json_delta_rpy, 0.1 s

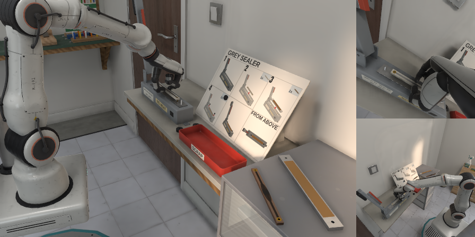R 553 334 77, -1 7 -100, 98 20 0, 2, tips 25 49 154, 27 81 156, 9 64 89, -15 60 80, -31 59 72. Base. Camera 255 -848 592, 25 85 -47, 96 -28 0

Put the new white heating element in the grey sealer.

{"arm": {"position": {"x": -0.2, "y": 0.0, "z": -1.9}, "grip": 0.00}}
